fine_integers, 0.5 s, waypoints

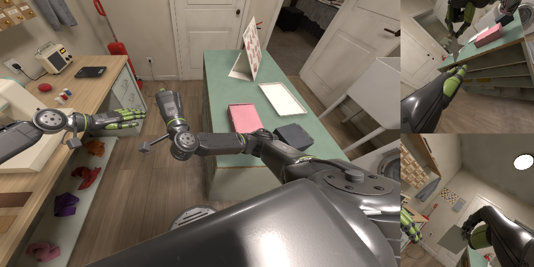R 505 -15 1077, 85 4 -53, 53 2 85, 0, tips 15 41 123, 23 52 125, 7 52 124, -10 43 56, -22 42 51. L 512 161 950, 9 -21 -97, -37 90 -23, 30, tips 55 -104 74, 27 -144 97, 4 -154 101, -18 -145 97, -40 -123 85. Base. Head -19 54. Camera 95 -19 1404, 56 -19 -81, -32 -95 0
50459,-1497,107708,15810,16458,9134,0,1540,4135,12281,2303,5233,12484,683,5204,12391,-989,4343,5568,-2206,4191,5113,51222,16134,94962,-6009,30184,-3540,3001,5532,-10365,7423,2710,-14360,9677,446,-15374,10143,-1777,-14504,9747,-4021,-12319,8480,0,0,0,-3303,9376

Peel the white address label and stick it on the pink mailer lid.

50387,-1594,107718,15802,16458,9162,0,1645,5270,11856,2146,4571,12173,594,4579,12079,-1000,4314,5568,-2169,4200,5152,51149,16006,95028,-6001,30177,-3510,3028,5477,-10387,7430,2772,-14332,9695,451,-15387,10134,-1758,-14488,9765,-4029,-12320,8477,1982,3637,-95,-3300,9375
